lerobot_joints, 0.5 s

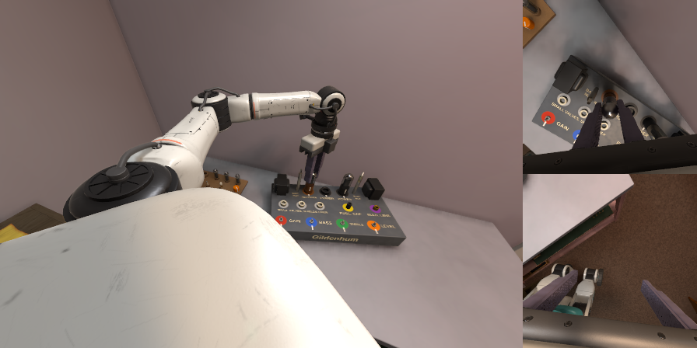R joints 111 63 -78 123 -64 110 -114, 329 -261 1093, 0 0 -100, 0 -100 0, 128. L joints 87 64 -84 88 -91 93 -55, 486 404 934, 1 0 -100, 98 19 1, 30. Torso joints 358. Base. Head 62 40. Camera 108 74 1337, 36 68 -64, 88 -47 0
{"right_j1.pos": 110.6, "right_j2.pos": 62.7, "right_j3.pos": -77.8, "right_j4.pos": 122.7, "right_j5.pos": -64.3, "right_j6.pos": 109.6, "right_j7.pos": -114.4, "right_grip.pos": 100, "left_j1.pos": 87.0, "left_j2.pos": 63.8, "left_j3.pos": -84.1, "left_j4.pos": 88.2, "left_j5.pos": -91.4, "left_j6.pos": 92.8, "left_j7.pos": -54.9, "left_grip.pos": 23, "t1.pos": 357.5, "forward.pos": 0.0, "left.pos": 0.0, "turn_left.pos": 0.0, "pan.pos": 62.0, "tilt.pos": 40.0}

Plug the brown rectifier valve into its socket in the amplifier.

{"right_j1.pos": 110.6, "right_j2.pos": 62.1, "right_j3.pos": -77.9, "right_j4.pos": 122.2, "right_j5.pos": -64.4, "right_j6.pos": 109.8, "right_j7.pos": -114.3, "right_grip.pos": 100, "left_j1.pos": 85.2, "left_j2.pos": 63.8, "left_j3.pos": -84.7, "left_j4.pos": 87.8, "left_j5.pos": -91.9, "left_j6.pos": 90.8, "left_j7.pos": -55.3, "left_grip.pos": 0, "t1.pos": 356.4, "forward.pos": 0.1, "left.pos": 0.0, "turn_left.pos": 0.0, "pan.pos": 62.0, "tilt.pos": 40.0}
